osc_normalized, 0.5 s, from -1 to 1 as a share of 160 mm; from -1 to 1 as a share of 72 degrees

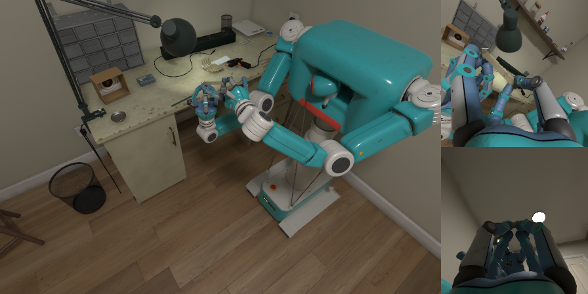R 552 -193 1063, 0 -1 100, 51 86 1, 10, tips 0 -12 123, 11 0 123, 0 12 123, -12 0 123. L 494 -162 1078, -16 -99 3, -7 4 100, 4, tips 0 8 123, 75 0 122, 0 -10 122, -76 0 122. Camera 881 372 1540, -37 -52 -77, -82 57 1

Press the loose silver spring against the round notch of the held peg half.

[0.005, 0.001, -0.006, -0.040, -0.080, -0.006, 0.84, 0.000, 0.000, 0.000, 0.000, 0.000, 0.000, 0.000, 0.000, 0.000, 0.000, 0.000, 0.000, 0.008, -0.004, -0.048, -0.041, -0.079, 0.001, 1.00, 0.000, 0.000, 0.000, 0.000, 0.000, 0.000, 0.000, 0.000, 0.000, 0.000, 0.000, 0.000]
